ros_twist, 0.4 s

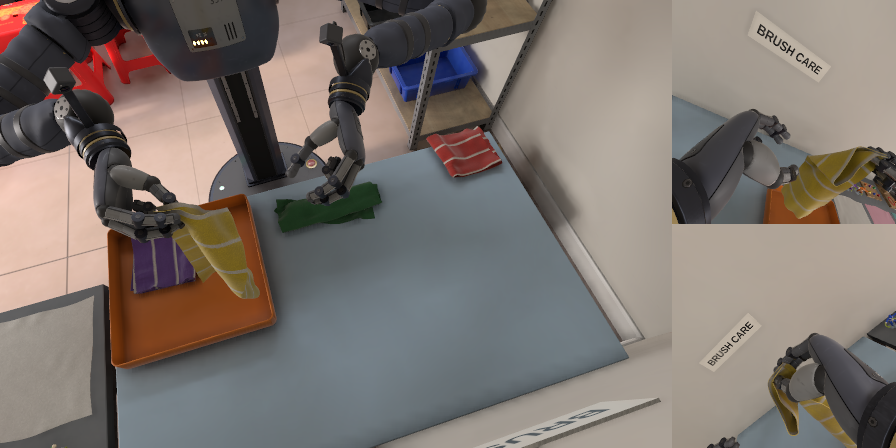R 603 -101 403, 56 81 -18, 82 -57 0, 0, tips 15 40 123, 24 53 124, 6 53 124, -10 43 56, -22 42 51. L 575 80 353, 34 -87 -36, -93 -36 -2, 42, tips 15 -18 124, 24 -75 125, 7 -75 125, -10 -40 66, -22 -39 59. Base. Camera 900 44 847, -44 11 -89, 30 95 -3

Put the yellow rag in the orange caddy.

right_twist: {linear: {x: 0.023, y: 0.001, z: 0.000}, angular: {x: 0.00, y: -0.01, z: -0.17}}
right_gripper: {position: 0.000}
right_thumb: {thumb_x: 0.000, thumb_y: 0.000, thumb_z: 0.000}
right_index: {index_x: 0.000, index_y: 0.000, index_z: 0.000}
right_middle: {middle_x: 0.000, middle_y: 0.000, middle_z: 0.000}
right_ring: {ring_x: 0.000, ring_y: 0.000, ring_z: 0.000}
right_little: {little_x: 0.000, little_y: 0.000, little_z: 0.000}
left_twist: {linear: {x: 0.013, y: -0.039, z: 0.000}, angular: {x: -0.04, y: -0.12, z: 0.28}}
left_gripper: {position: 0.042}
left_thumb: {thumb_x: 0.000, thumb_y: 0.000, thumb_z: 0.000}
left_index: {index_x: 0.000, index_y: 0.000, index_z: 0.000}
left_middle: {middle_x: 0.000, middle_y: 0.000, middle_z: 0.000}
left_ring: {ring_x: 0.000, ring_y: 0.000, ring_z: 0.000}
left_little: {little_x: 0.000, little_y: 0.000, little_z: 0.000}
cmd_vel: {linear: {x: 0.000, y: 0.000}, angular: {z: 0.000}}
